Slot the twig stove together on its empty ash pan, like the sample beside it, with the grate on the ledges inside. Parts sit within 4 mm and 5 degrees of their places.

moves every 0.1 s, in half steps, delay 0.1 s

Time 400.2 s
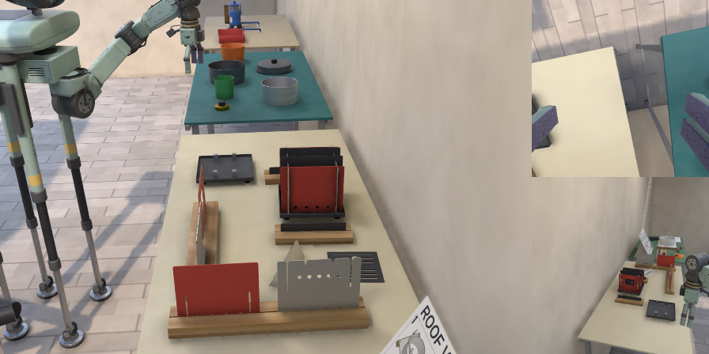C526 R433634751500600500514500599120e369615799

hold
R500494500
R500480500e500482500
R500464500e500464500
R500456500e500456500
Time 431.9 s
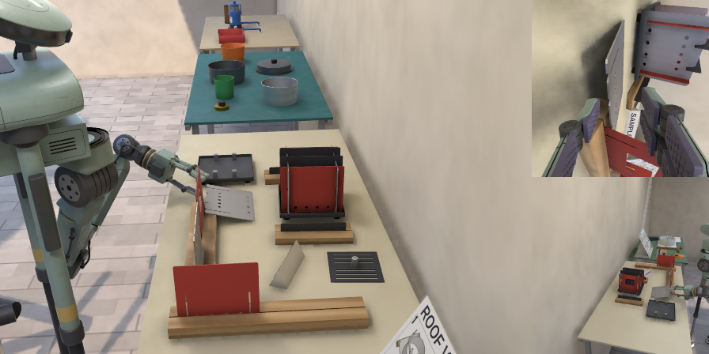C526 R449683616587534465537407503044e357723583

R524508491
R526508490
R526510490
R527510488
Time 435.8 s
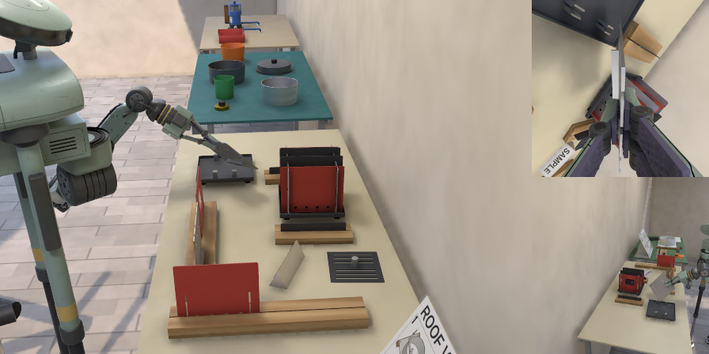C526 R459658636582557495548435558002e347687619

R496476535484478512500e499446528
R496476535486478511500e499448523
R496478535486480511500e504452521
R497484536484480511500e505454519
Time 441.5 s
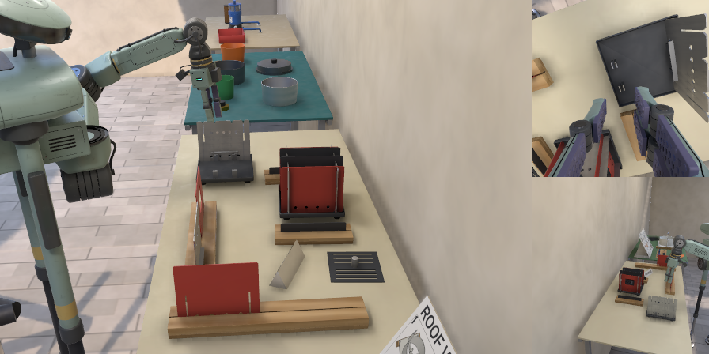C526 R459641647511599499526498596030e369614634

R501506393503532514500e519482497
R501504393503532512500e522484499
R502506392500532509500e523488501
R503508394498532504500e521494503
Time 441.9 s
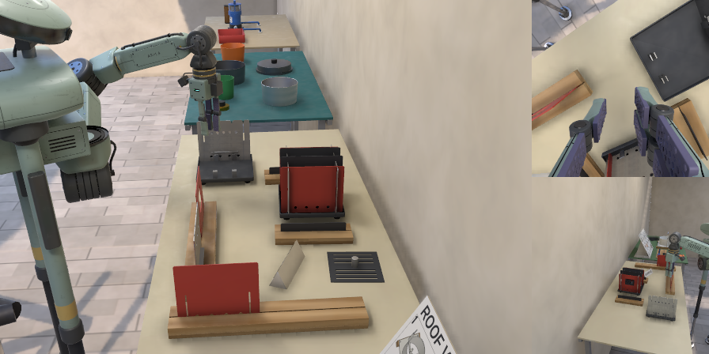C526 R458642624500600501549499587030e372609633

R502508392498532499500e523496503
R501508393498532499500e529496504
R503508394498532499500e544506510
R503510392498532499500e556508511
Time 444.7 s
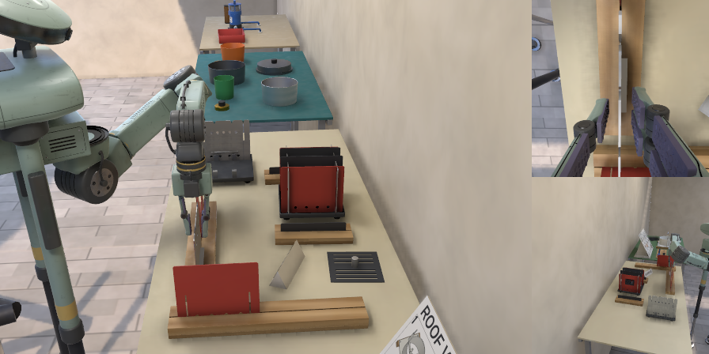C526 R459666528500600500600500507021e446610617

R500506500
hold
R500498500498500499480
hold
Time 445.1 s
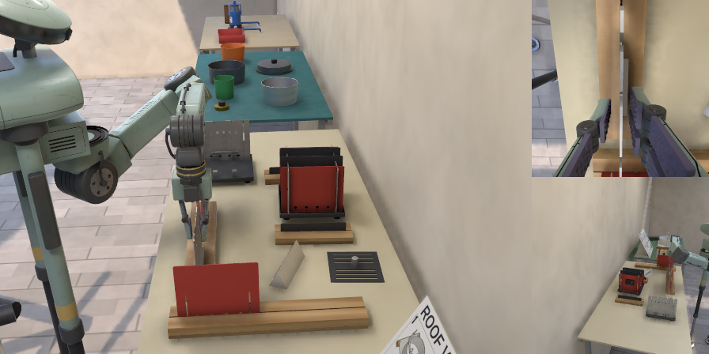C526 R459667528500600500600500507020e446611617

R500500500
hold
hold
hold
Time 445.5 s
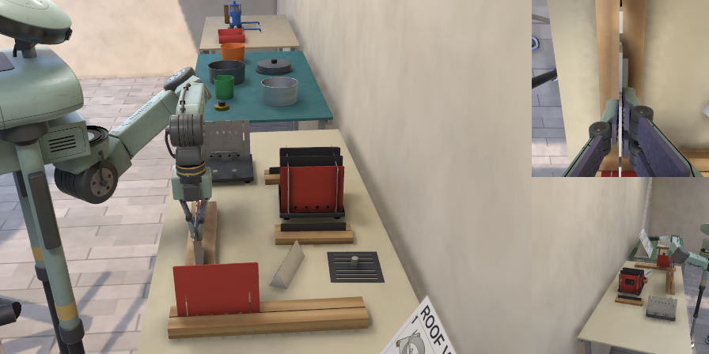C526 R459667528500600499600500507002e446612618

hold
hold
R500484500502500501500
R502466501
R504436502
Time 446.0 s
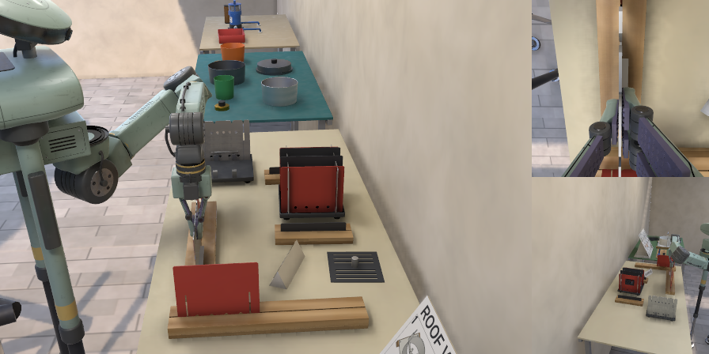C526 R459665528500600500600500507002e446611617

R504410502e488466493
R507396503500496500500e485460489
R510396507500494500500e486462487
R519400512500492500500e485464489
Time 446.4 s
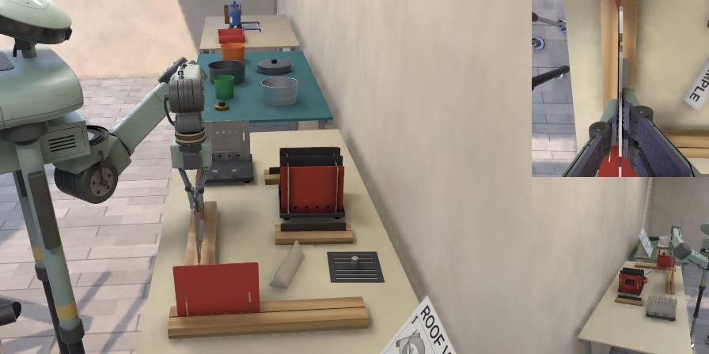C526 R460645529500600500600500508002e444605616

R531406520500488500500e484468491
R545428537500480500500e480480500
R557456555500472500500e475494513
R557492573500468500500e470510528
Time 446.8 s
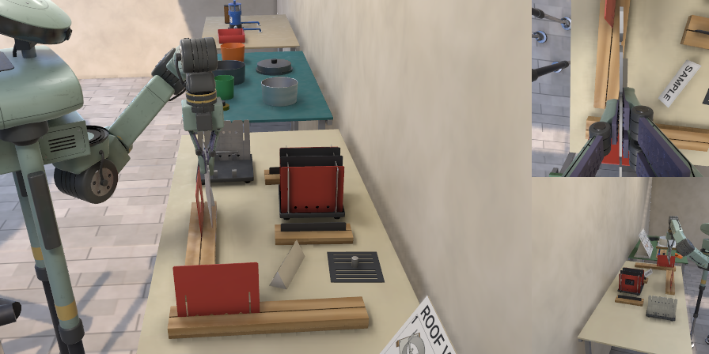C526 R468628535500600500598500520002e440598614

R552516586500466500500e463520539
R539526589503466499500
R531526594503464499500
R521526597501466498500
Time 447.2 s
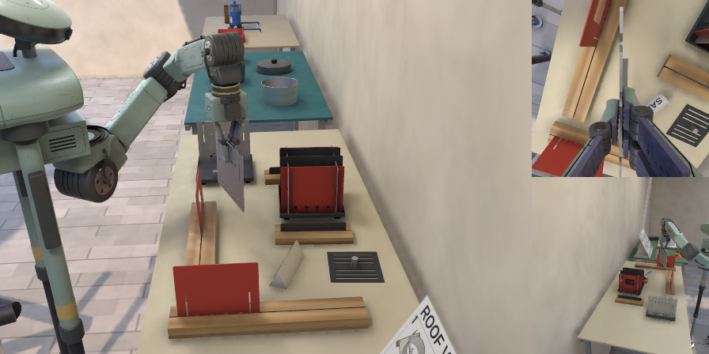C526 R478630551499600500591501542002e433602622

R514526598500466500500e444526539
R507526599500464500500e439522534
R502524601502464501500e435522533
R494524598503466499500e434516526
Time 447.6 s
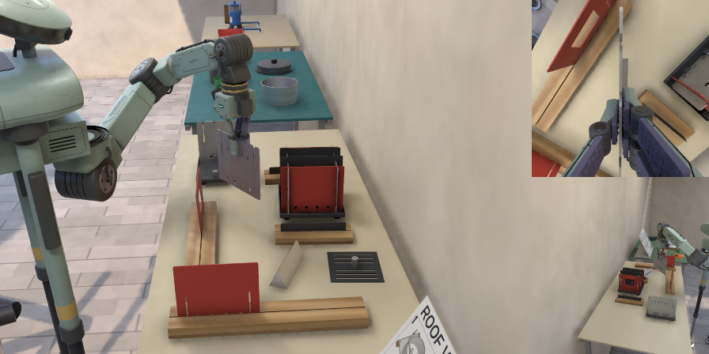C526 R482637576500600499574501567002e420608631

R491524601503466499500e418496519
R487524599500466500500e420492513
R483524598500466500500e432504512
R481526599500464500500e440518513
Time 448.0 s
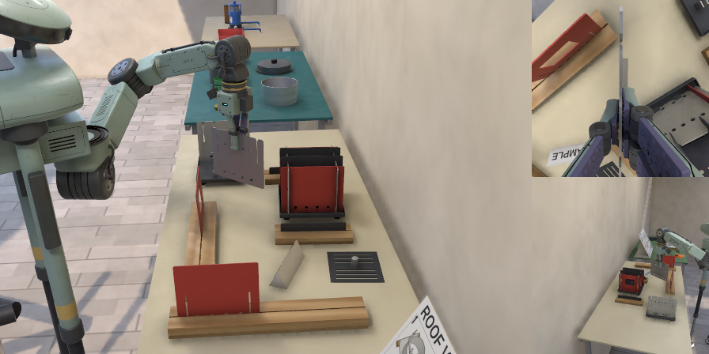C526 R480643598500600499554501584002e405610635

R479524598502466501500e445520511
R476522599502466501500e448518508
R475524598502464501500e449518506
R472524593502466501500e453516503
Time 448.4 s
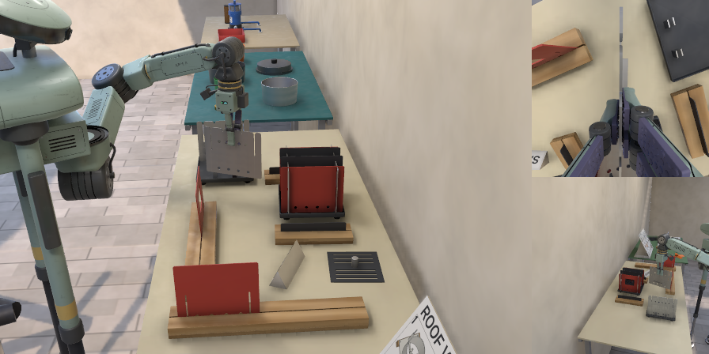C526 R475649620500600499530501596002e392614638

R472524595500466500500e458514501
R470522594500466500500e459510499
R473520586503468499500e463484490
R480514561503478499500e473476488
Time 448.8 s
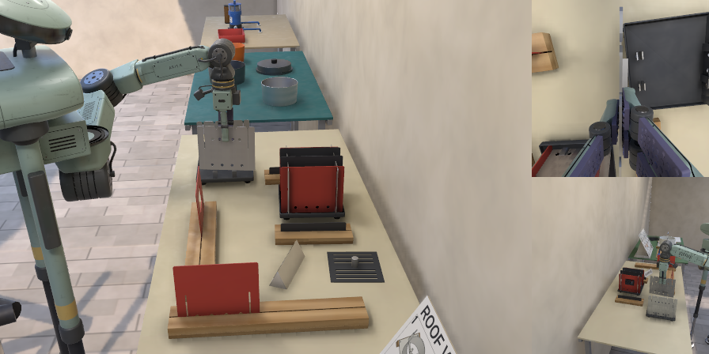C526 R468655641500600499504501600002e383617639

R485506539502486501500
R494502519
R500500504500498500500
hold
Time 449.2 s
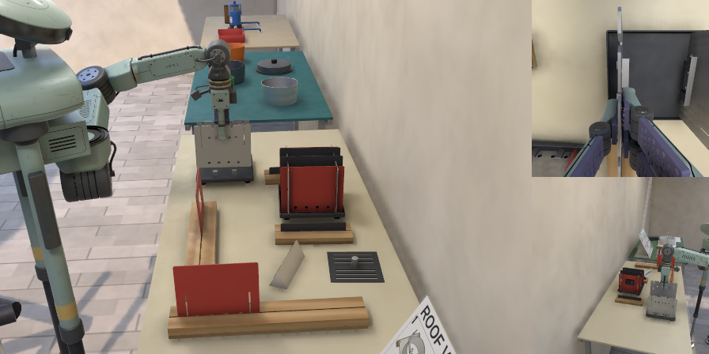C526 R466657648499600500494500600002e379615637

hold
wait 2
R498504499499500497500
R498510499497500497500
R498514499
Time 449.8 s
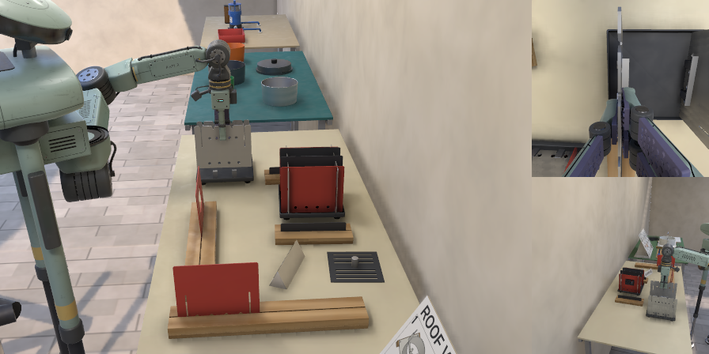C526 R466657648500600500494500600002e378616637

R499518497
R501522498
R500526500
R500522500
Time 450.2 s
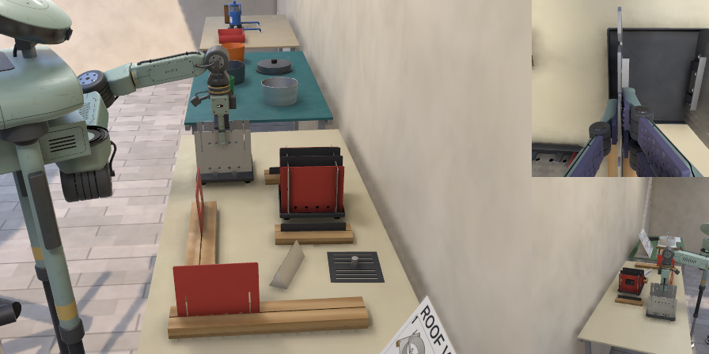C526 R466662648501600499494502600002e377619638

R500514500e496502500
R498504499
R498500499
hold
